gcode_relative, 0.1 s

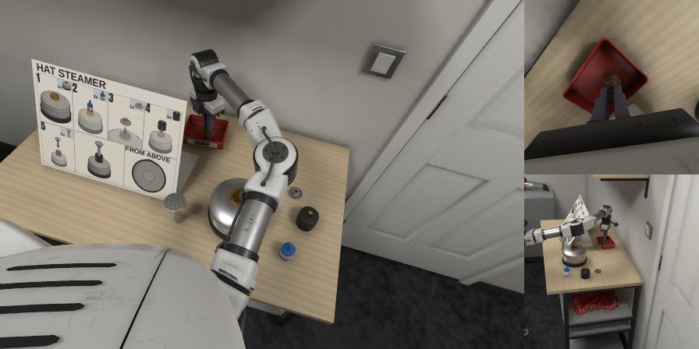R 791 332 868, 0 -1 -100, -30 -96 1, 10. Base. Camera 223 -55 1548, 57 17 -81, 44 -89 12

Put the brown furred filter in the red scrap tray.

G91 G1 X0.1 Y-0.5 Z-0.6 A0.0 B0.0 C0.0 S0.0
